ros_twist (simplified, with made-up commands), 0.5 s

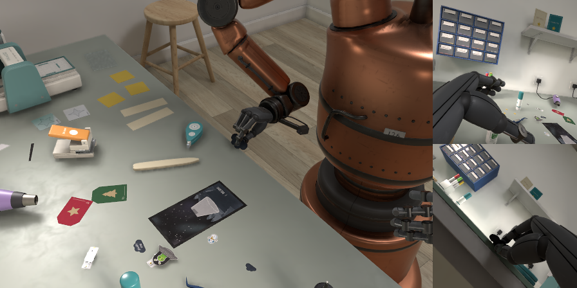R 378 -233 3, 82 -12 -56, 56 -8 83, 0, tips 14 41 102, 14 49 104, 5 37 53, -9 36 47. L 555 156 191, 10 -94 -33, -93 3 -36, 81, tips 13 10 103, 18 -89 104, 3 -89 105, -11 -90 102. Camera 1056 185 643, -63 -45 -63, -58 81 0

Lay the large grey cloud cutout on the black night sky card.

right_twist: {linear: {x: 0.000, y: 0.001, z: 0.045}, angular: {x: 0.00, y: 0.00, z: 0.00}}
right_gripper: {position: 0.000}
right_thumb: {thumb_x: 0.000, thumb_y: 0.000, thumb_z: 0.000}
right_index: {index_x: 0.000, index_y: 0.000, index_z: 0.000}
right_middle: {middle_x: 0.000, middle_y: 0.000, middle_z: 0.000}
right_ring: {ring_x: 0.000, ring_y: 0.000, ring_z: 0.000}
left_twist: {linear: {x: 0.000, y: 0.000, z: 0.000}, angular: {x: 0.00, y: 0.00, z: 0.00}}
left_gripper: {position: 0.081}
left_thumb: {thumb_x: 0.000, thumb_y: 0.000, thumb_z: 0.000}
left_index: {index_x: 0.000, index_y: 0.000, index_z: 0.000}
left_middle: {middle_x: 0.000, middle_y: 0.000, middle_z: 0.000}
left_ring: {ring_x: 0.000, ring_y: 0.000, ring_z: 0.000}
